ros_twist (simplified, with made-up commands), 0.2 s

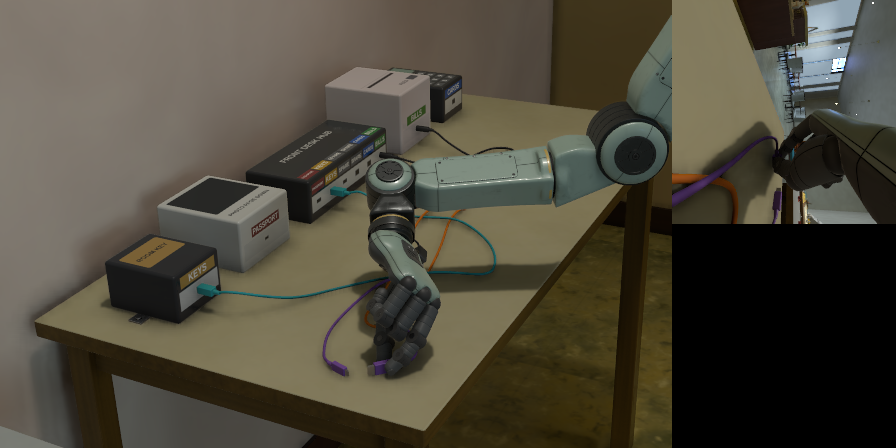R 651 185 21, 53 51 -67, -55 81 19, 0, tips 29 60 143, 28 82 152, 7 49 77, -13 45 71. Base. Camera 746 1461 805, -3 -91 -42, -100 6 -5

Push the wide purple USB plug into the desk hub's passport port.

twist: {linear: {x: 0.029, y: -0.081, z: 0.113}, angular: {x: -0.27, y: 0.04, z: -0.09}}
gripper: {position: 0.000}
thumb: {thumb_x: 0.000, thumb_y: 0.000, thumb_z: 0.000}
index: {index_x: 0.000, index_y: 0.000, index_z: 0.000}
middle: {middle_x: 0.000, middle_y: 0.000, middle_z: 0.000}
ring: {ring_x: 0.000, ring_y: 0.000, ring_z: 0.000}
cmd_vel: {linear: {x: 0.000, y: 0.000}, angular: {z: 0.00}}
